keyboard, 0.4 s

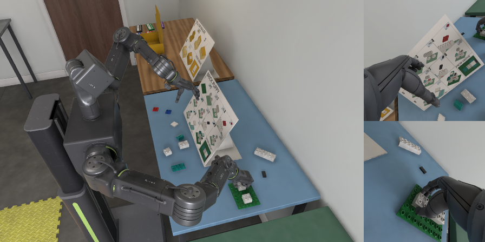R 202 995 691, 0 100 0, 98 0 22, 31, tips 12 17 104, 20 61 105, 6 61 104, -9 36 47, -18 35 43. L -18 754 1001, 0 100 0, -98 0 -17, 81, tips 13 10 103, 18 -89 104, 3 -90 105, -11 -90 102, -24 -88 86. Base. Camera 1020, -4 66 75, 100 6 0

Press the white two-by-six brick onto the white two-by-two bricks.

R> d20 r48 s24 q9 z15 thumb 0 -6 0 index 0 6 0 middle 0 6 0 ring 0 0 6 little 0 -2 6
